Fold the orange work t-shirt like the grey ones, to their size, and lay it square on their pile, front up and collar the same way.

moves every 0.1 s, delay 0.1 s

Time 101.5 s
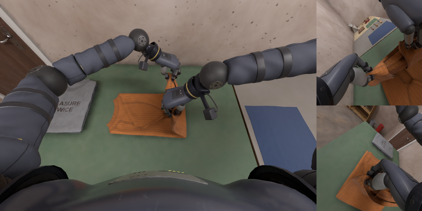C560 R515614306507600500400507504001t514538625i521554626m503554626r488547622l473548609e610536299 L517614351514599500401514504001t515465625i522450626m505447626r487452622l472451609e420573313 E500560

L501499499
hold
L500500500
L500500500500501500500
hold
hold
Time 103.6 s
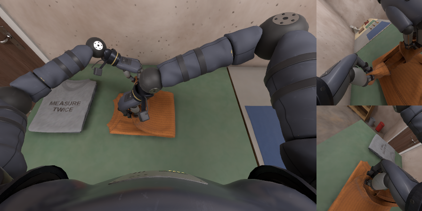C560 R474622309510599499401510505001t514538625i521554626m503554626r488547622l473548609e567544319 L476622353519598499402519505001t515465625i522450626m505447626r487452622l472451609e395578297 E500560

R478511501500500500500 L478512501500500499500e492499492
R479512501 L479513501
R481514500500500499500 L480514500
R482514501 L482514500500500499500
R483514501e484518498 L483514501
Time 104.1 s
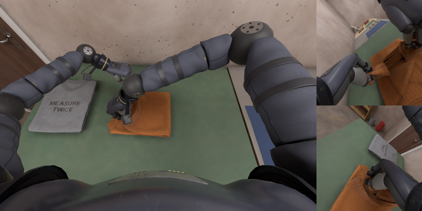C560 R462629309511599499401511505001t514538625i521554626m503554626r488547622l473548609e554549320 L464629354520598499402521505001t515465624i522450626m505447626r487452622l472451609e391579292 E500560

R484515500e489525497 L484515501500500499500
R485515500e490528496 L485515501
R487515500500500499500e490530494 L487516501500500499500
R489516501e492529493 L488517500
R490517500e493528492 L490517500500500499500
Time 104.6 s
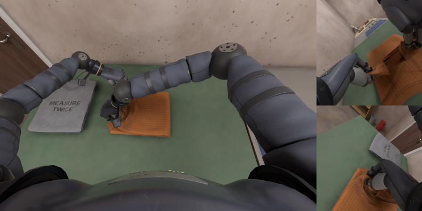C560 R453637310513599499401513505001t514538625i521554626m503554626r488547622l473548609e547562318 L456637355523597499403523505001t515465624i522450626m505447626r487452622l472451609e390582290 E500560

R491517500e494527492 L492517500
R492517500501500500500e494526491 L493517501500500499500
R494517500e495526490 L494517500
R496518500500500499500e497525489 L496518500500500499500
R498517500e497523489 L497517500
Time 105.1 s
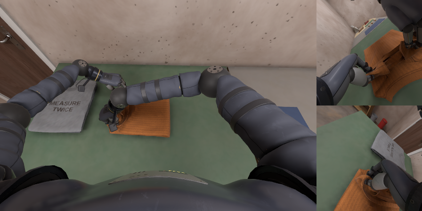C560 R448647310513599499401513505001t514538625i521554626m503554626r488547622l473548609e544577313 L451647355525597499403525505001t515465624i523450626m505447626r487452622l472451609e392586289 E500560

R499510500e499514493 L498510500
hold
R500500500
hold
hold
hold
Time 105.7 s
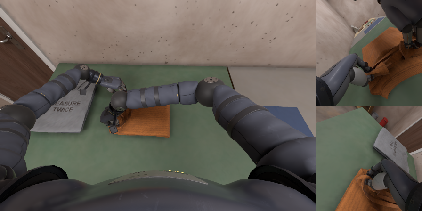C560 R448652310514599499401514505001t514538625i521554626m503554626r488547622l473548609e543583310 L450652355525597499403525505001t515465624i522450626m505447626r487452622l472451609e394588289 E500560

L501500500
L501499501
hold
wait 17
R499501500500500501500t504530486i499485493m502492496r499502500l499503500 L499501500500500501500t503471487i497515493m499508495r500498500l500498500
R497501500500500502500t502510495i500500498m501504499r499511501l497511501e501508496 L498501500500500503500t501489496i499497500m499495499r500489501l498490501
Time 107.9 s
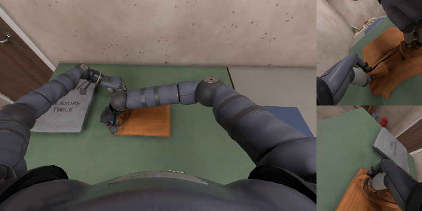C560 R448652310514599499401514505001t514538625i521554626m503554626r488547622l473548609e543583310 L450652355525597499403525505001t515465624i522450626m505447626r487452622l472451609e394588289 E500560

R497501500500500502500t501487499i500514500m501517500r499522502l498524501e502512494 L498501500500500504500t500511500i500482501m499484500r499478502l499478501
R497501500500500502500t500478500i499517500m500521500r500522500l500524500e502511494 L498501500500500505500t501520500i500478500m500479500r500474499l500477500
R497502500500500503500t500474501i499519500m500517500r501514499e502510495 L498501500500500505500t500524501i499480499m500483499r501480499l501484499
R497502500t500487500i500512500m500508500r501508498l501509499e502510494 L498501500501500504500t500512500i499488498m500490499r501491498l501491499
R497501500500500502500i500505500r500507499l501505499e501510494 L498501500500500504500t500503500i500495499l501495499
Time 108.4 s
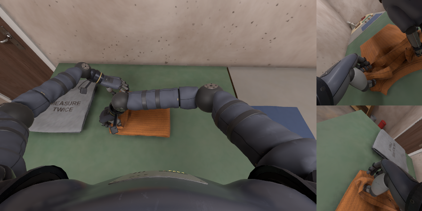C560 R446653310509600499401509505043t515517625i521574626m504577626r487572622l471576610e544588307 L449653355517598499402517505043t515483624i521426626m504425625r487423622l471425610e393586290 E500560

R496501500501500502500r500505500e501508495 L497501500500500504500
R497502500501500502500t500501500m500499500e501506496 L498501500500500504500l501498500
R497501500500500503500 L498501500500500504500
R497501500500500503500 L498501500501500504500
R497502500500500502500 L498501500500500504500
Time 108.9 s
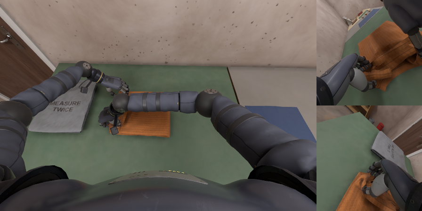C560 R444653310505600500400505505045t515517624i521577626m504577626r488577622l472579609e544592305 L447653355510600499401510505046t515484624i521423625m504423625r487423621l473420609e393585290 E500560

R497502500500500502500 L497501500500500505500
R497501500500500502500 L498501500500500504500
R497501500500500502500 L498501500500500504500
R497501500500500502500 L498501500500500504500
hold
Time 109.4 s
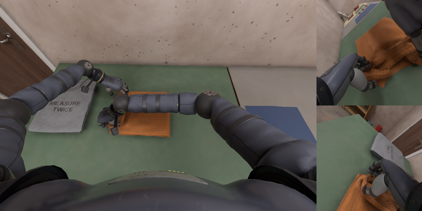C560 R442654310501600500400501505045t515517624i521577626m504577626r488577622l472579609e544594304 L445654356502600500400502505046t515484624i521423625m504423625r487423621l473420609e393584291 E500560

hold
hold
hold
hold
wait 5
R498501500500500503500 L497502500
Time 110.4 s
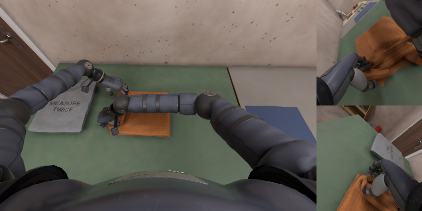C560 R442654310501600500400501505045t515517624i521577626m504577626r488577622l472579609e544594304 L445654356501600500400501505046t515484624i521423625m504423625r487423621l473420609e392583291 E500560

R496502500501500506500 L493504500
R495503500501500507500 L491504500
R494502500500500506500 L492502500
R494501500500500505500 L492501500
R493500500500500505500 L491501500
